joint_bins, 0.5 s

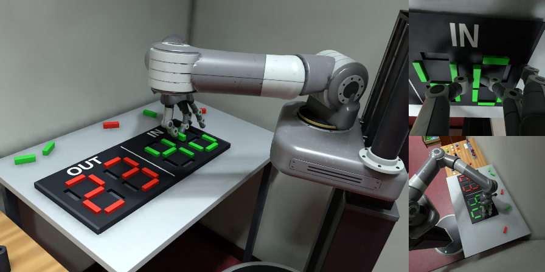R joints -35 87 -80 111 50 102 4, 488 -161 851, -17 4 -98, -33 -94 2, 10, tips 0 -19 175, 30 97 176, 0 15 177, -30 98 176. Torso joints 794. Camera 154 883 1439, 20 -86 -48, -95 -28 11

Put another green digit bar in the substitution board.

128 131 131 127 132 126 129 0 128 128 128 128 128 128 128 128 128 128 128 128 128
